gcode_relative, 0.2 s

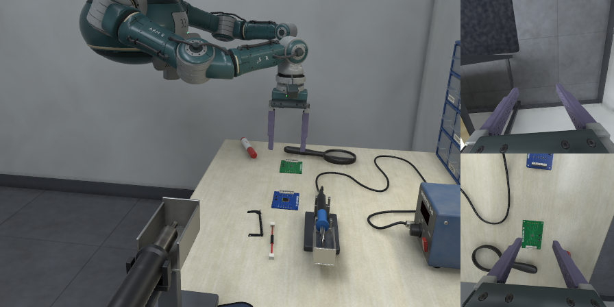R 438 -170 56, 0 0 -100, -100 -1 0, 66. L 397 295 54, 0 0 -100, 0 100 0, 80. Camera 479 -1240 421, -16 93 -34, 99 17 1

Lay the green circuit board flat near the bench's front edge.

T1 G91 G1 X0.7 Y0.9 Z-14.8
T2 G91 G1 X0.0 Y-0.1 Z0.0
